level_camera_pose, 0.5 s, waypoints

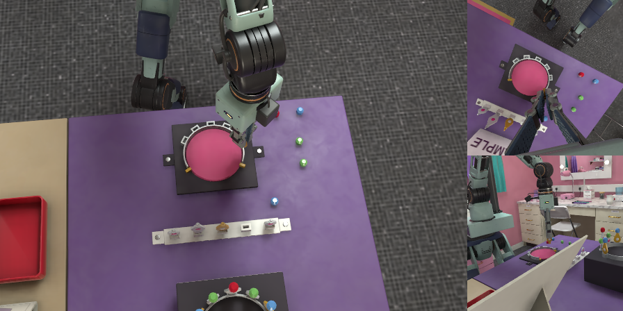R 55 855 388, 0 100 -1, 67 0 74, 6. Camera 947, 4 93 38, 100 -4 0
R514714347500600499567500574006

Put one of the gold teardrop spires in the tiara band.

R513717355500600500580500560000
